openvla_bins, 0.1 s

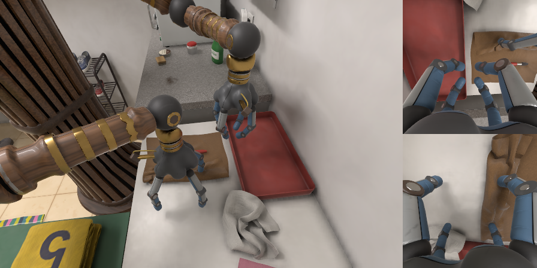R -67 168 607, 6 77 63, 68 -50 54, 165, tips 0 -92 179, 93 0 179, 0 93 179, -92 0 179. L 103 -13 639, 0 77 64, -64 49 -59, 40, tips 0 30 179, 30 0 179, 0 -30 178, -29 0 179. Base. Camera 1419, -5 -68 -74

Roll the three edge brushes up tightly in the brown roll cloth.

128 128 128 128 128 128 216 128 128 128 128 128 128 128 128 128 128 128 128 128 128 128 128 128 128 53 128 128 128 128 128 128 128 128 128 128 128 128 128 128 128
